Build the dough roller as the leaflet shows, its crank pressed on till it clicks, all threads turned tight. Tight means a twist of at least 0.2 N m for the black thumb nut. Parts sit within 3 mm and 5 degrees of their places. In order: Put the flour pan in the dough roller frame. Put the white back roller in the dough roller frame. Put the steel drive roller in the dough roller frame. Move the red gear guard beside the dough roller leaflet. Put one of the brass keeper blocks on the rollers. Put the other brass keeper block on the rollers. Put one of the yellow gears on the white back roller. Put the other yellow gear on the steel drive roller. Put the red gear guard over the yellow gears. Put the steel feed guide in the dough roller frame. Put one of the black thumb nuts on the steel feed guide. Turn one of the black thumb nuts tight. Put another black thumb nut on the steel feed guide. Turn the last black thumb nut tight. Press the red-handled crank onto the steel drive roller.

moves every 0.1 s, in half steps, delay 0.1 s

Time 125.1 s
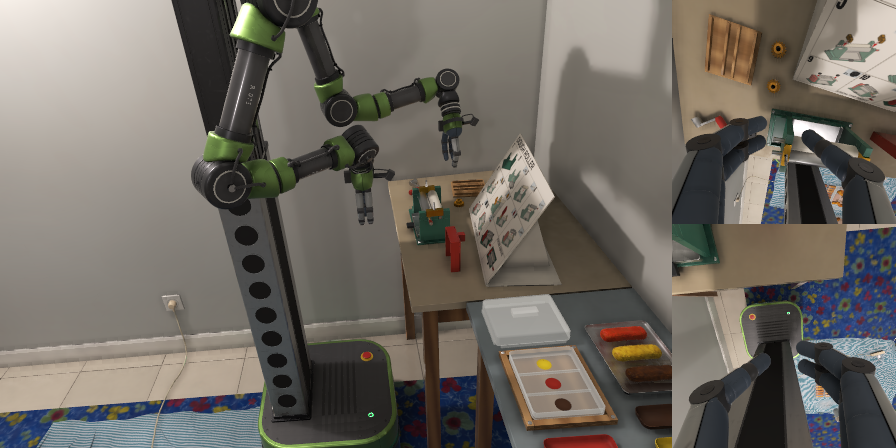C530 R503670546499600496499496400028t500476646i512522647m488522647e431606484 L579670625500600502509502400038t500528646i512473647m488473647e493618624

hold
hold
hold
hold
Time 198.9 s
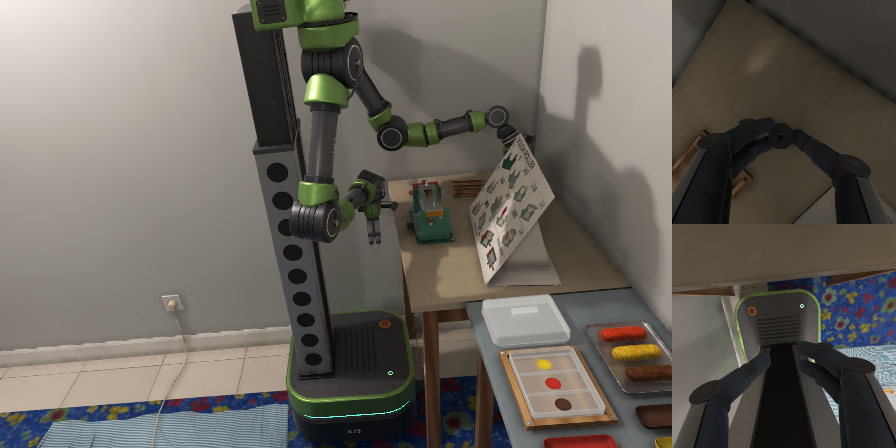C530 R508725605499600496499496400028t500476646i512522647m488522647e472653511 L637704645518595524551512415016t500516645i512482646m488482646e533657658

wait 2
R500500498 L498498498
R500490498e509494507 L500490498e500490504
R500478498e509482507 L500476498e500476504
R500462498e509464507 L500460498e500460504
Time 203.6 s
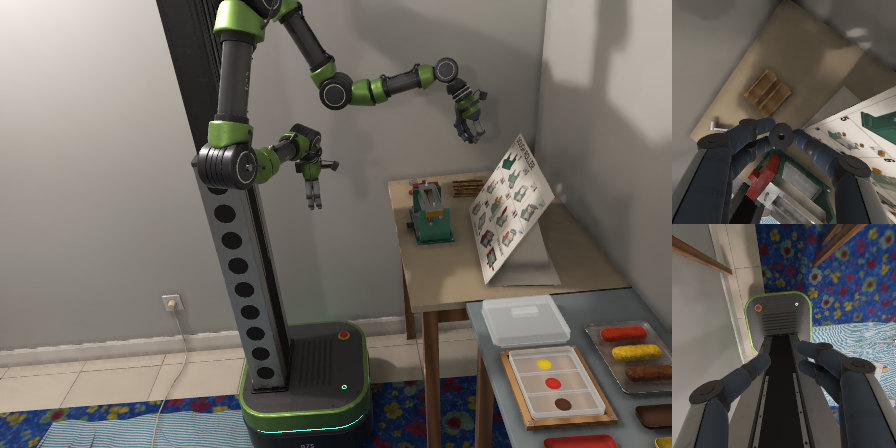C530 R465680593499600496499496400028t500476646i512522647m488522647e429607497 L593658633518595525552512415017t500516645i512482646m488482646e488612646

B492498500
B491498500
B489497500
B488497499
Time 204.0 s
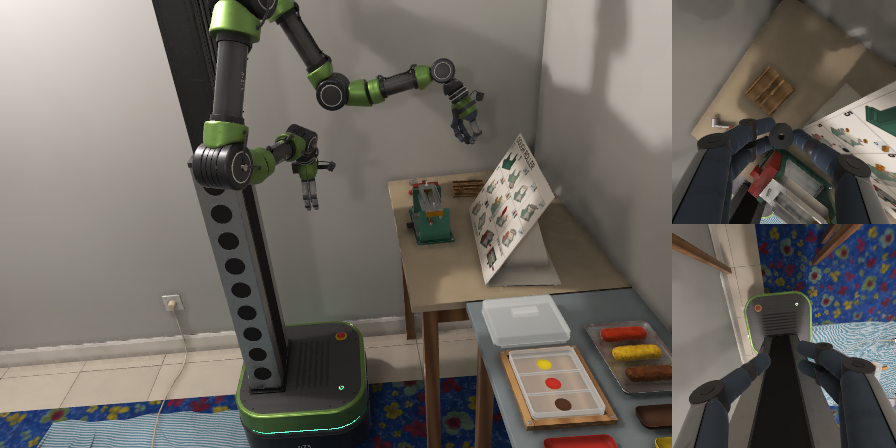C530 R463680592499600496499496400028t500476646i512522647m488522647e427607497 L591659633518595525552512415017t500516645i512482646m488482646e486612645

B487497499
B487497499
B487497499
B487497499
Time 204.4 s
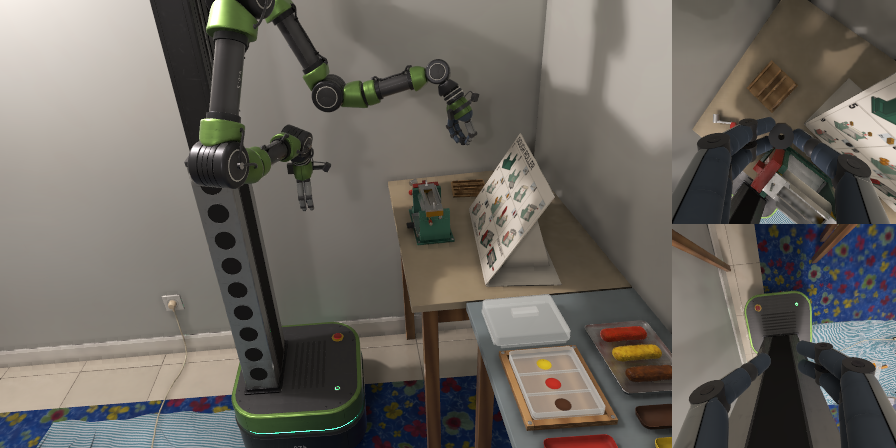C530 R459680592499600496499496400028t500476646i512522647m488522647e423606494 L587659633518595524552512415017t500516645i512482646m488482646e480613644

B488496501
B489495503
B491496503
Lt500492497 B492497501
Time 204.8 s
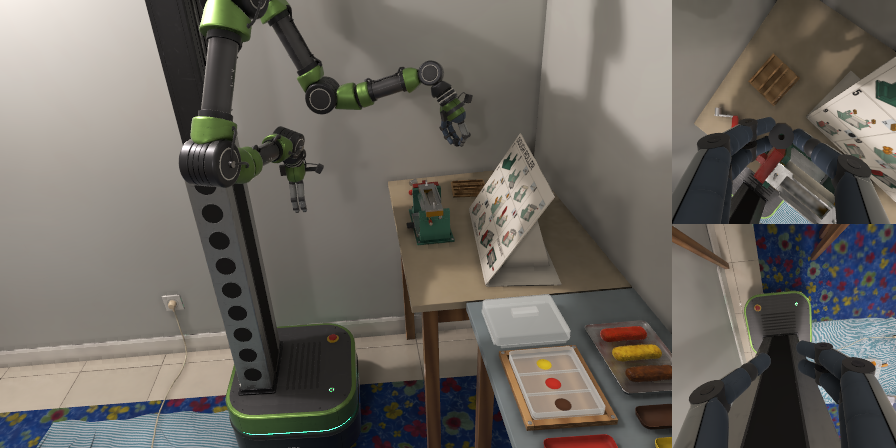C530 R454680590499600496499496400028t500476646i512522647m488522647e417604490 L581658631518595524552512415017t500516645i512482646m488482646e473613642

B493499500
B495500499
B496501498
B497501498
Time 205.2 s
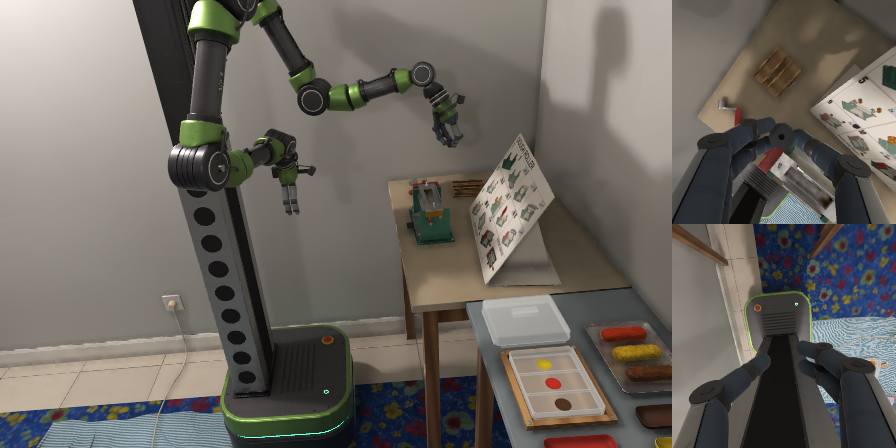C530 R448680587499600496500496400028t500476646i512522647m488522647e413605489 L576658629518595525552512416017t500517645i512483646m488483646e468613640

B496500500
B495499501
B495498501
B496498501
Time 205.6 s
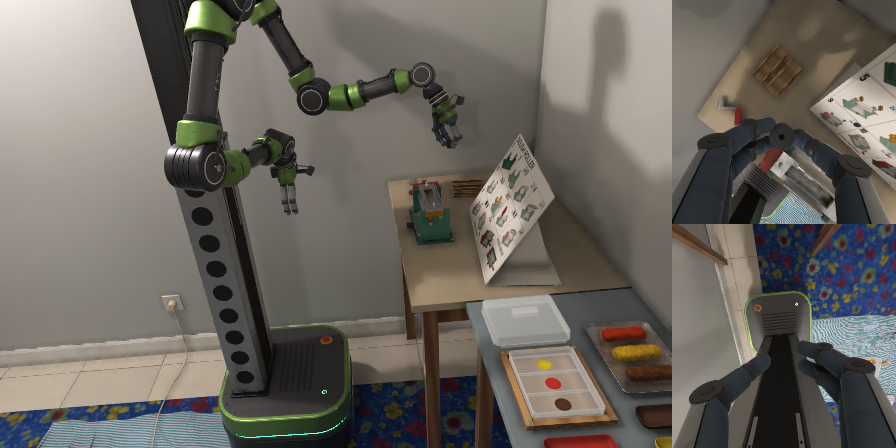C530 R448680588499600496499496400028t500476646i512522647m488522647e411605489 L576659629518595524552512415017t500517645i512483646m488483646e468613640

hold
B498499501
hold
hold
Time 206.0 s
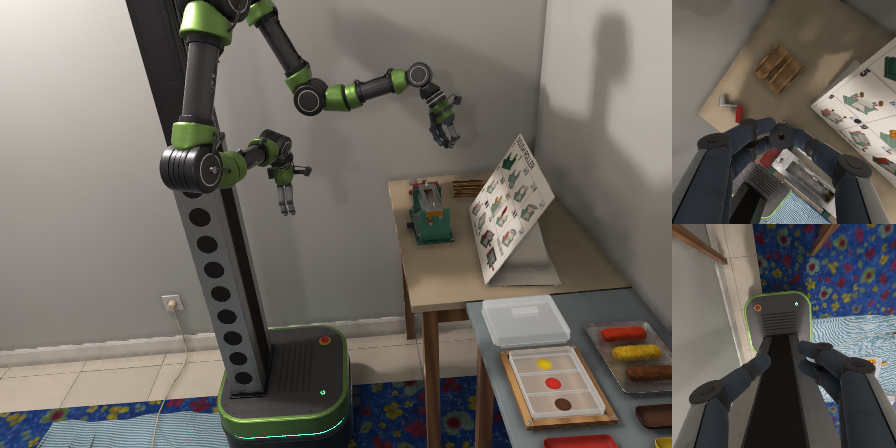C530 R446680587499600496499496400028t500476646i512522647m488522647e410605489 L573658628518595525552512415017t500517645i512483646m488483646e467613640

hold
hold
hold
hold
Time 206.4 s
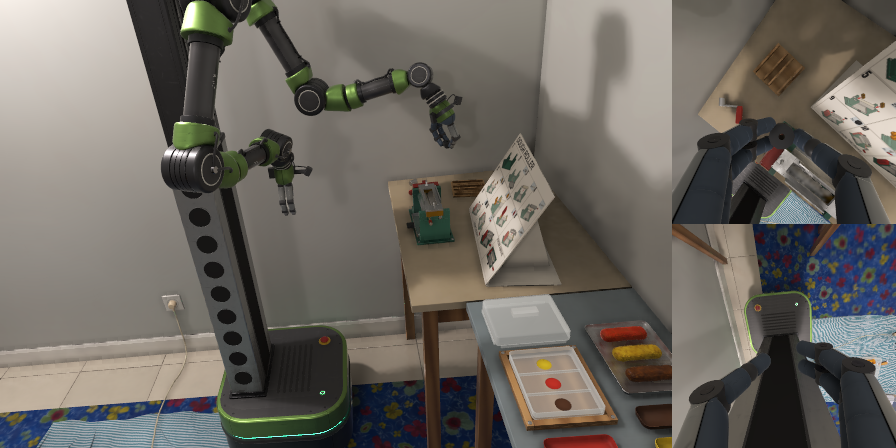C530 R446680588499600496499496400028t500476646i512522647m488522647e410605489 L574658629518595525552512416017t500517645i512483646m488483646e467613640

R496500496 L496498498
hold
hold
hold
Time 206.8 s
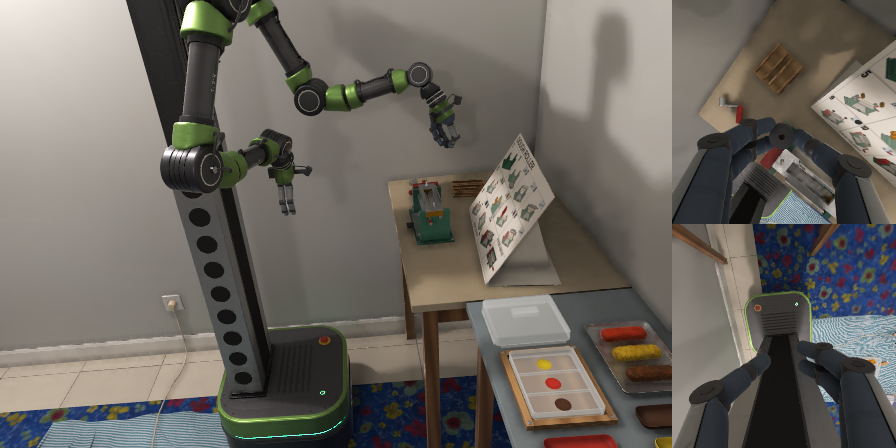C530 R446680587499600496499496400028t500476646i512522647m488522647e410605489 L574658629518595525552512416017t500517645i512483646m488483646e466613640

hold
R496504498
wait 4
R498500498 L496498498
hold
hold
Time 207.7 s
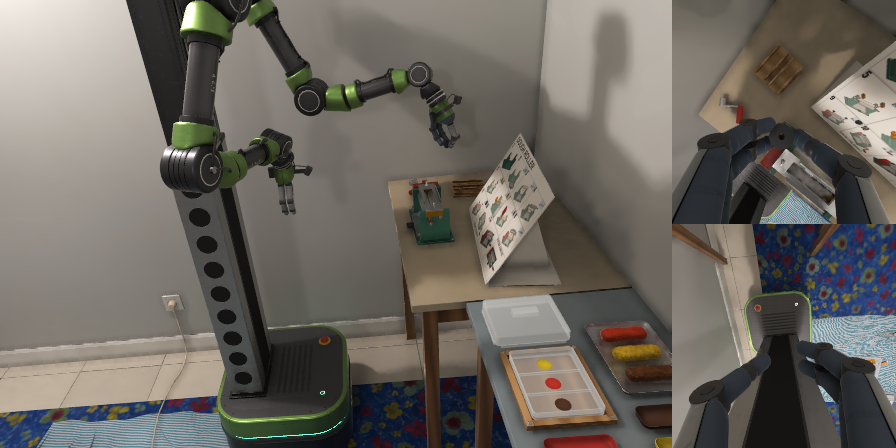C530 R446679587499600496499496400028t500477646i512522647m488522647e410605489 L574658629518595525552512416017t500517645i512483646m488483646e466613640

hold
hold
R494504496 B498500500
B491500499
B485499497
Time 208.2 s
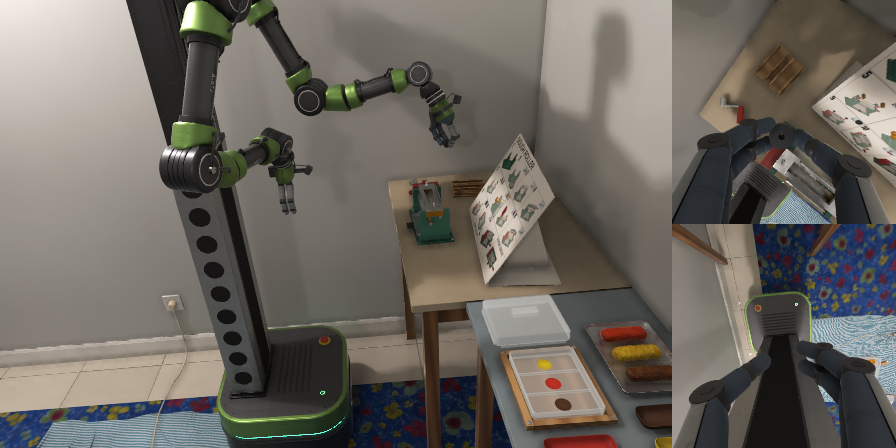C530 R447679588499600496499496400028t500476646i512522647m488522647e409605489 L574658630518595525552512416017t500517645i512483646m488483646e466613640

B485499497
hold
hold
R514506503
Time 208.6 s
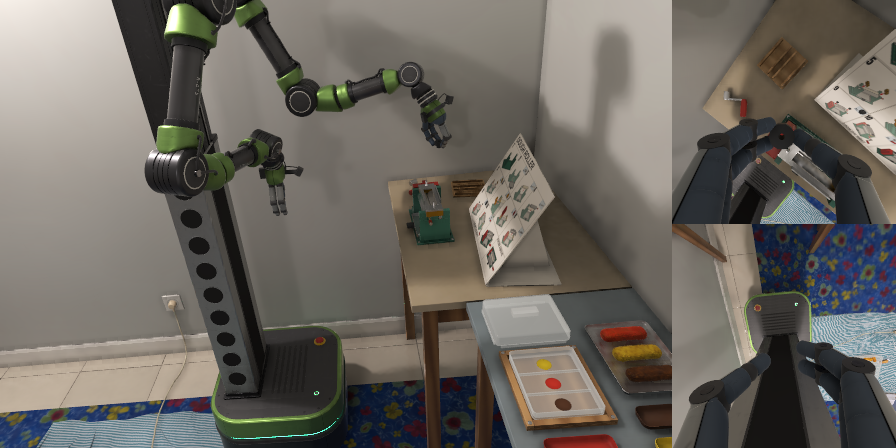C530 R439679587500600496499496400028t500477646i512522647m488522647e404605490 L566656628519595525552512415017t500517645i512483646m488483646e462613640

hold
hold
hold
hold
